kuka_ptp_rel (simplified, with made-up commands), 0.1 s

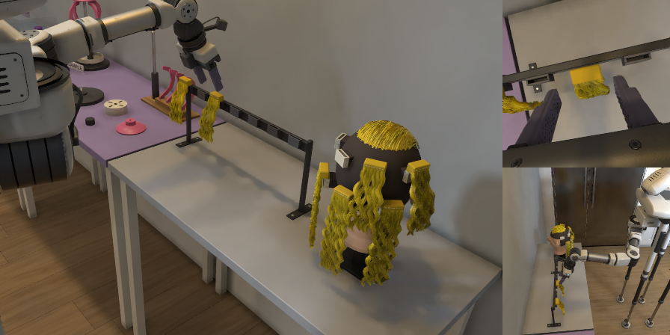R joints -77 91 81 77 93 74 -4, 805 383 271, 42 3 -91, 7 -100 0, 59. Torso joints 688. Base. Camera 92 -644 739, 56 66 -50, 78 -62 6

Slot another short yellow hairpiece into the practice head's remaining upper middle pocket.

PTP_REL {A1 0.50, A2 -0.37, A3 0.35, A4 -0.65, A5 0.29, A6 -0.42, A7 0.20}
